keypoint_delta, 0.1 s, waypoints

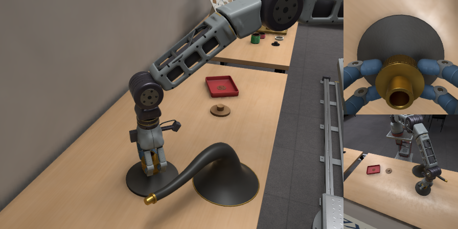R -74 625 697, 0 100 1, 33 1 -95, 42, tips 19 -30 132, 18 28 130, -18 28 130, -18 -29 130. Camera 677, -1 54 84, 100 2 0

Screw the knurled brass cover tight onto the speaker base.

R499506501547500481457500518t500521491i500469482m500468481r500533480
